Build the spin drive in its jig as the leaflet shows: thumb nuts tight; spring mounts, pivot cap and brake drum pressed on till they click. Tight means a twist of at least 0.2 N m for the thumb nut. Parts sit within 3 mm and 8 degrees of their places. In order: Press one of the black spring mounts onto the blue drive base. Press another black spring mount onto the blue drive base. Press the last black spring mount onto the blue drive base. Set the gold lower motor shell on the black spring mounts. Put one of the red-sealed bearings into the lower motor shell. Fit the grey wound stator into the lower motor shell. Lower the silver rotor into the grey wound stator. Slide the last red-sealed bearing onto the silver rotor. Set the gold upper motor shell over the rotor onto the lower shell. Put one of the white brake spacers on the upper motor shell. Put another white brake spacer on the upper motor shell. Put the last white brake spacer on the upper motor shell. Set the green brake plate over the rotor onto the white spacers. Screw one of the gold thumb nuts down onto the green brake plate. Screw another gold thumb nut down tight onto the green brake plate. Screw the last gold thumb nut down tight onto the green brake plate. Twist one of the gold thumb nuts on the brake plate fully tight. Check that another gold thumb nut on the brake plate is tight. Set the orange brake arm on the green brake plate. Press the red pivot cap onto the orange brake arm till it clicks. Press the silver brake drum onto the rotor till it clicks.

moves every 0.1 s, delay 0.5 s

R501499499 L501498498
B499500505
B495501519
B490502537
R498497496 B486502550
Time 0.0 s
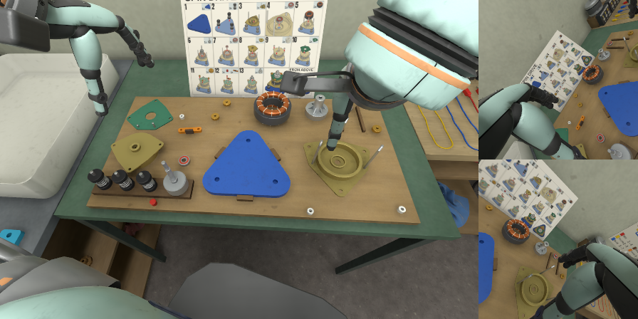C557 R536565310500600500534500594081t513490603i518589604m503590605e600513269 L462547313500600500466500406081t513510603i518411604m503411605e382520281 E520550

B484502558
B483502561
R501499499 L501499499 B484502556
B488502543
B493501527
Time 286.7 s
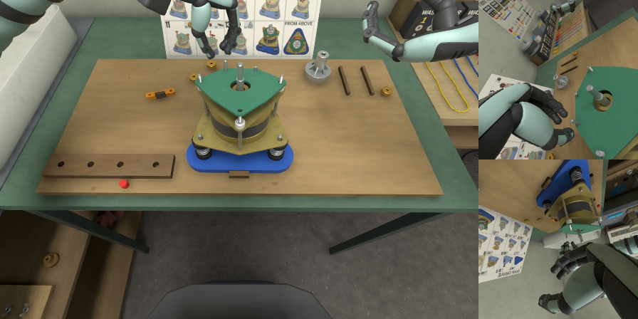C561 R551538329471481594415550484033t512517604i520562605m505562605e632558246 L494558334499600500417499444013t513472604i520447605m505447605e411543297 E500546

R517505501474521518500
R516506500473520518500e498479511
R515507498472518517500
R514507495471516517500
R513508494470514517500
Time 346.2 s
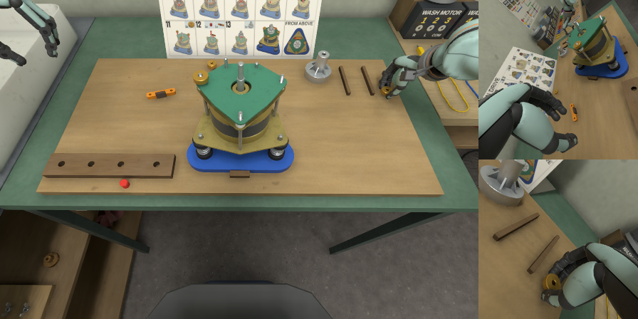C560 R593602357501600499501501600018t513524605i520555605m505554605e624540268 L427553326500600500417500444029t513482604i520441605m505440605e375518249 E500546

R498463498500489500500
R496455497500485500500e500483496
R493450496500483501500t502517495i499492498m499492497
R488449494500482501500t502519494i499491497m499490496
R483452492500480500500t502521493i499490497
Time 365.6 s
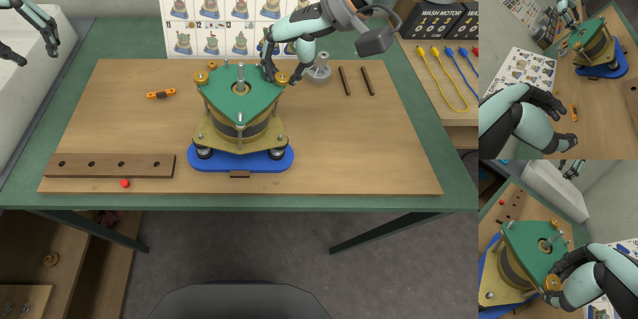C560 R519563325501600499418501557018t510524604i520554605m504553604e606518283 L427553326500600500417500444029t513482604i520441605m505440605e375518249 E500546

R500499499500558499500t506520494i498491497m499492497
R500499499500558499500
R500499499501556499500t505515496i499493498m499494498
R500499499501545498500t502505499i500497499m500498499e444487490
R500499500500532499500t500499500i500501500m501501500e452489486
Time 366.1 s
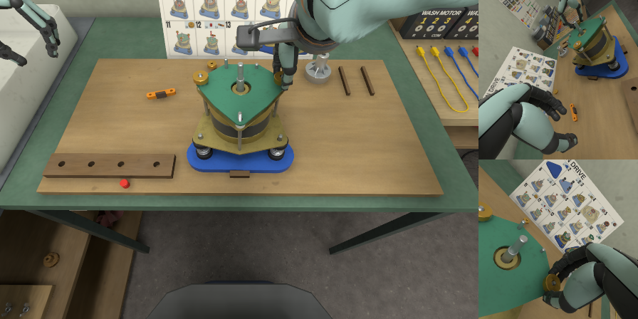C560 R519563325499600499511501599018t510523604i520554605m506553605e588500284 L427553326500600500417500444029t513482604i520441605m505440605e375518249 E500546

R500499500500518500500t500499500m501501500
Rt501498500i500502500m501501500
R501499499t501498500i500502500m500501500
Rt501497500i500502500m500501500
R501499499500498500500m500502499
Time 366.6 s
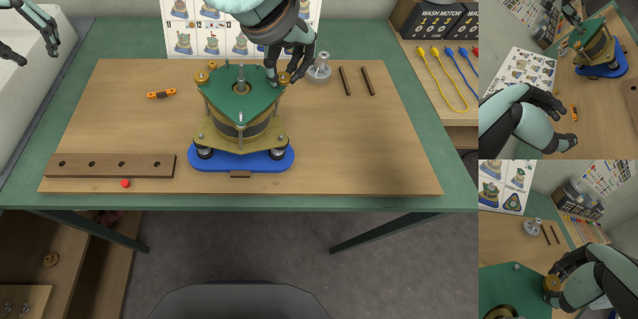C560 R519563325500600500590500543018t510523604i521554605m505554605e556486281 L427553326500600500417500444029t513482604i520441605m505440605e375518250 E500546

R501499499500488500500t501498500
R501499499500475500500
R502499499501460500500m500500501
R502499499500449500500m500499501
R501499498500444500500m500499500
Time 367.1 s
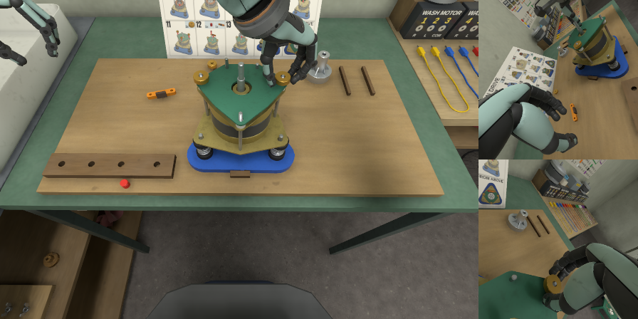C560 R519563325500600500596500528024t509520604i521557605m506557605e549484278 L427553326500600500417500444029t513482604i520441605m505440605e375518249 E500546

R501499499500443501500
R501499499500443501500
R501499499500444501500t500501500i500501500m500501500
R501500498500443501500
R502500499500443501500
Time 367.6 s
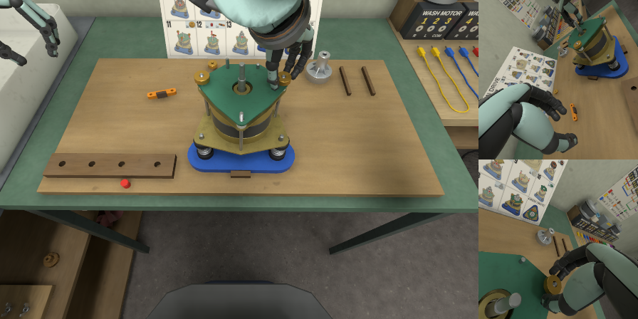C560 R519563325500600499565500576027t510518604i520558605m506558605e565485279 L427553326500600501417501444029t513482604i520441605m505440605e375518249 E500546

R502500500500443501500
R502500500500443501500
R501500500499443501500
R500500500499443501500
R500500500499442501500
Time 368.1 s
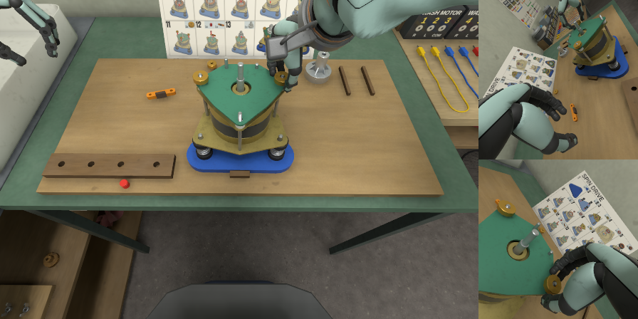C560 R519563324501600500463501593027t510519604i520558605m506558604e597503280 L427553326500600500417501444029t513482604i520441605m505440605e375518249 E500546

R500499499499444501500e470520526
R499499498499455501500e470517522
R499499498499468500500t502501501i500498500m500498501e473522519
R501499498499482499500t502504501i500495500m500496501
hold
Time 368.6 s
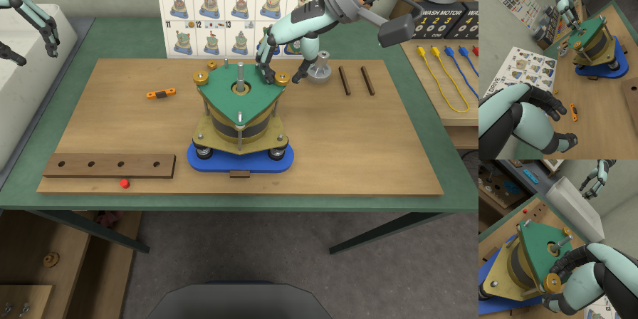C560 R519563325501600501401501510026t511519604i520559605m506558605e604521285 L427553326500600501417500444029t513482604i520441605m505440605e375518249 E500546

R501499499500499500500t501505500i499500500
Rt501501500i499499500
Rt501508498i499495499m499495498
R501500499t502516495i499490497m499492496
Rt502520493i499488496m499489495
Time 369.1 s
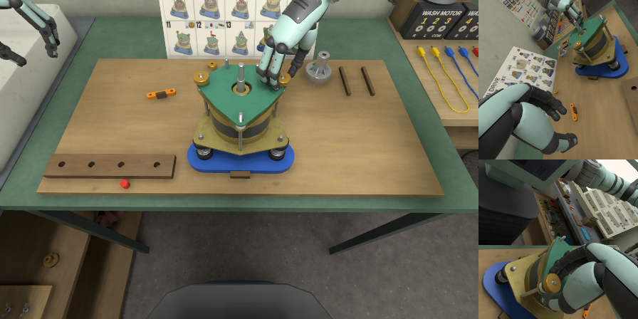C560 R519563324500600500419500442024t512520604i520557605m506557605e592531295 L427553326500600500417500444029t513482604i520441605m505440605e375518249 E500546

R501499499500502500500m500490496
R501499499500512500500t502520493
R501499499500525500500i498490497
R501499498500540500500
R501499499500552500500
R501499499500556500500
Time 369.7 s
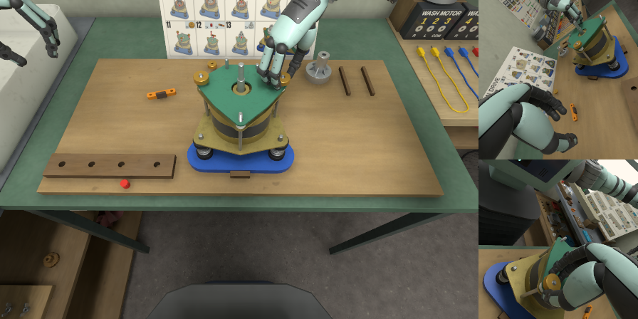C560 R519563325500600500419500441019t512524604i520555605m505554605e591531295 L427553326500600500417500444029t513482604i520441605m505440605e375518249 E500546

R501499499501557500500
R501499499501557501500
R501499499500557501500
R501499499500557500500
R500499499501558500500
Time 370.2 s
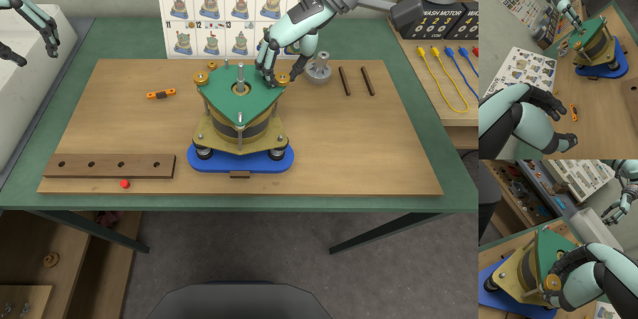C560 R519563325501600500400501495018t511524604i521554605m506554605e602528288 L427553326500600500417501444029t513482604i520441605m505440605e375518249 E500546

R500499499501558500500
R500499499501557500500t505520493
R500499500500557499500
R501499499500558499500
R501499499500558498500t508520493m499490496
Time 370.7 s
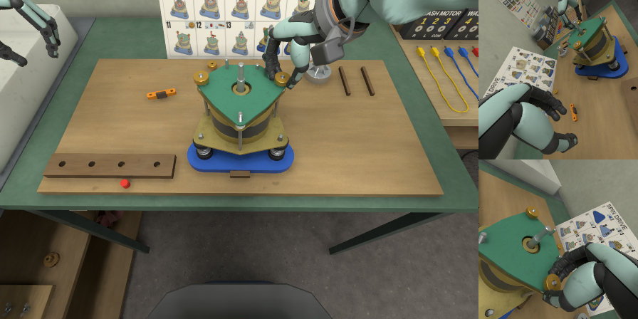C560 R519563325500600499449501586018t511524604i521554605m506554605e602512282 L427553326500600500417500444029t513482604i520441605m505440605e375518249 E500546

R501499500500556498500t506515495i498493498m499492497
R501499499501546498500t502505499i499498499m500497499e444485488
R501499499501531499500t499500500i500501500m500501500e454487485
R501498499501505500500t499499500m500502500
R501498499500481500500t500498500i500502500m500502500
